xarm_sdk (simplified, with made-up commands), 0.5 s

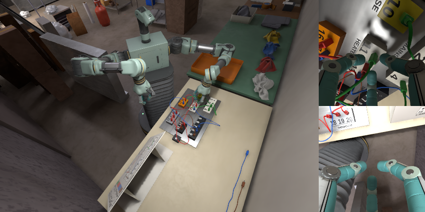R 437 -120 299, 0 0 -100, 0 -100 0, 23, tips 0 -19 146, 17 9 147, -17 10 147. L 399 268 79, 3 -22 -97, -18 96 -22, 28, tips 0 24 148, 18 -11 147, -18 -11 147. Base. Camera 990 -121 947, -59 8 -80, 27 96 -10
right.set_servo_cartesian([436.9, -119.6, 298.8, -179.9, 0.0, -0.2])
right.set_gripper_position(135)
right.move_thumb(0.0, -18.9, 146.3)
right.move_index(16.9, 9.4, 146.6)
right.move_middle(-16.9, 10.0, 146.8)
left.set_servo_cartesian([399.4, 267.9, 78.7, -167.1, -0.9, -169.3])
left.set_gripper_position(169)
left.move_thumb(0.0, 23.8, 147.7)
left.move_index(18.4, -10.8, 146.8)
left.move_middle(-18.4, -10.6, 146.6)
base.move(0.0, 0.0, 0.0)

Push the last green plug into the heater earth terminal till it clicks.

right.set_servo_cartesian([437.0, -119.7, 298.7, -180.0, 0.0, -0.2])
right.set_gripper_position(136)
right.move_thumb(0.0, -19.0, 146.3)
right.move_index(17.0, 9.4, 146.5)
right.move_middle(-16.6, 9.8, 146.7)
left.set_servo_cartesian([400.6, 266.5, 87.8, -177.8, 0.1, -169.9])
left.set_gripper_position(158)
left.move_thumb(0.0, 21.4, 146.8)
left.move_index(18.9, -11.3, 146.6)
left.move_middle(-18.8, -10.9, 147.2)
base.move(0.1, 0.1, 0.0)
